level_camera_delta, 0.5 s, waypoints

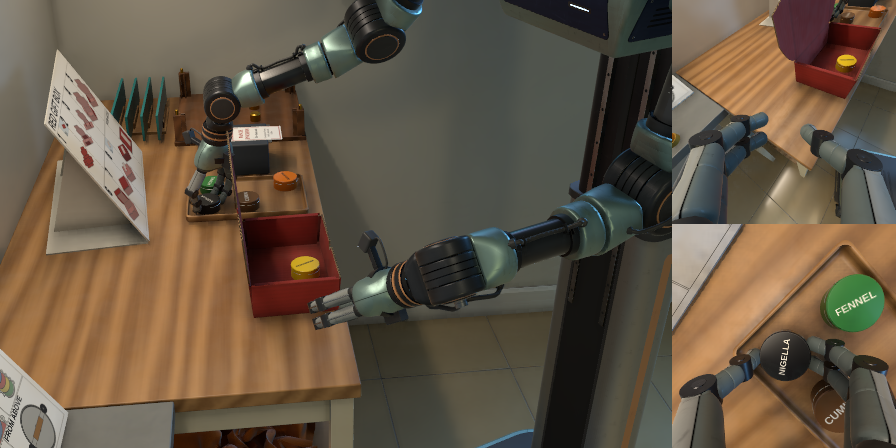R -263 807 1500, -20 98 9, 56 4 83, 45, tips 0 -31 145, 12 31 147, -12 31 146. L -1 689 956, -59 62 52, 74 17 65, 34, tips 0 26 146, 12 -25 147, -12 -25 147. Base. Camera 834, 0 50 87, 100 0 0

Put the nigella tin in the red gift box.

R501495500500500500483t500517495i500485497m500486497 L501500499500500499501t500501501i500500500m500499500 B500500500
